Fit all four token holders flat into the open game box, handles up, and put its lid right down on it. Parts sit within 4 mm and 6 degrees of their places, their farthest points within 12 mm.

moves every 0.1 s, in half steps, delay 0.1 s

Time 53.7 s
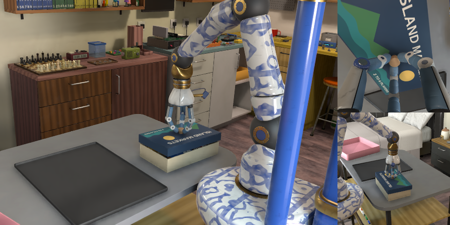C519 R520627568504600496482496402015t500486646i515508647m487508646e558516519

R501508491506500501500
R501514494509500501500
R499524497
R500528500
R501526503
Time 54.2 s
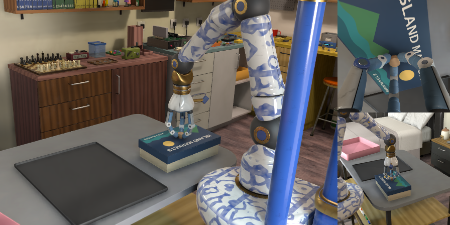C519 R520631566503600500482501402015t500486646i515508647m487508646e558516518

R502518501
R500510500
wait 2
Rt501511495i485491492m513493493
R500500500t500501500i499500500m501500500
R500498500t500499500i501500500m499500500
R500498500t500499500i501501500m499501500
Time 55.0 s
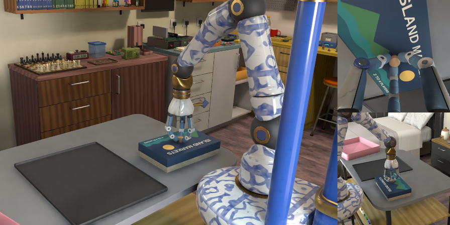C519 R520634567503600500482501402017t500485647i516509647m486508646e556517520

R500496500t500498499i501501499m499501499
R500490500502500501500t500498499i502501499m498501499
R500476500t500490499i507504499m493504500
R501458498t500486500i511506500m488507501
R500434500499500502500t500482500i514508500m484509501
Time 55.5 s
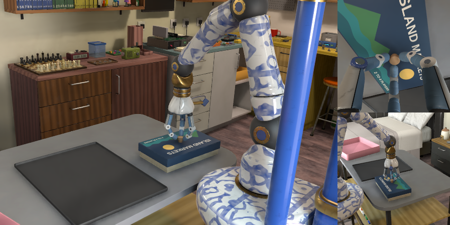C519 R520632567503600501482501402022t500482646i518510646m484510646e557516518

R500416500t500482500i516509500m483510500
R503412499499500502500t500482500i516510500m482510500
R503422499499500502500t500482500i517510500m483510500
R500442500499500502500t500482500i517510500m483509500
R500464500t500482500i517510500m483509500
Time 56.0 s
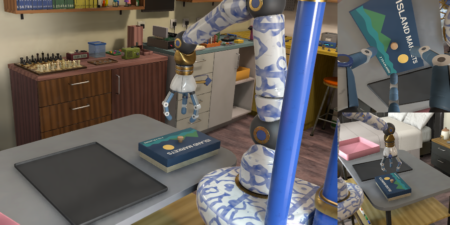C519 R520612567501600501482501402078t500453646i540523647m459524647e566513510

R500484500t500481500i517510500m483509500
Rt500481500i517509500m483510500
R500500500t500484501i515509500m485509500
Rt500491501
Rt500494500
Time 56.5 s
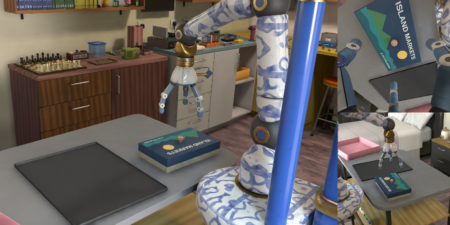C519 R520607567500600500482500402131t500427647i564537647m436537647e568513509

Rt500496499m499501500
Rt500498499
hold
hold
hold
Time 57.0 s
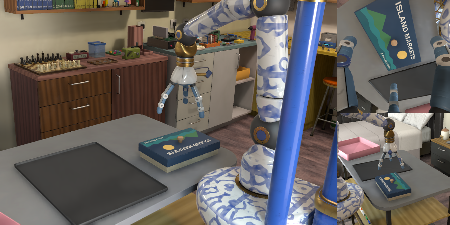C519 R520607567500600500482500402142t500418647i571541647m429541647e568513509

hold
hold
hold
hold
hold
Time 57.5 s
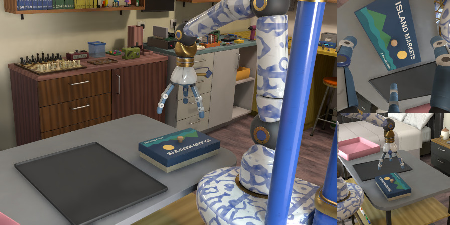C519 R520607567500600500482500402142t500418647i571541647m429541647e568513509

done
